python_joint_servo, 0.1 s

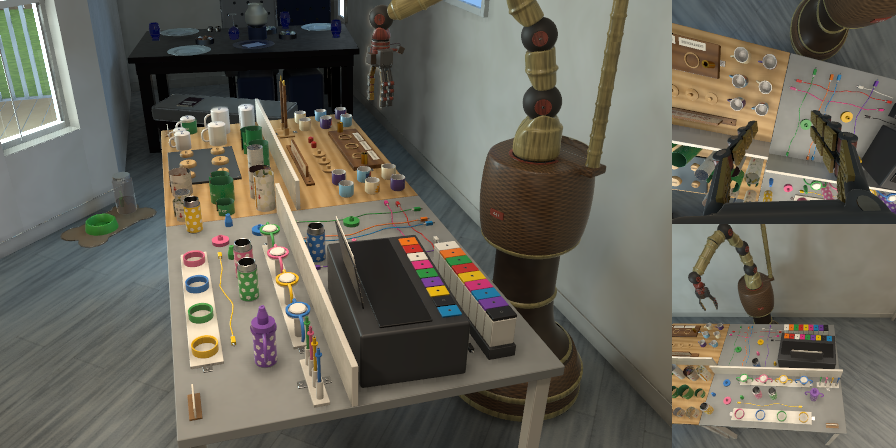R joints 47 9 14 93 2 63 -43, 422 -405 402, 3 1 -100, 9 100 1, 85. Torso joints 286. Base. Camera 1830 1396 1102, -50 -73 -47, -82 57 -1
arm.servo_j([0.817, 0.159, 0.249, 1.617, 0.033, 1.096, -0.742])
arm.gripper.move(0.085)
torso.move(0.286)
base.move(0.000, 0.000, 0.000)

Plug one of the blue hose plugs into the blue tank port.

arm.servo_j([0.845, 0.163, 0.264, 1.626, 0.021, 1.045, -0.495])
arm.gripper.move(0.045)
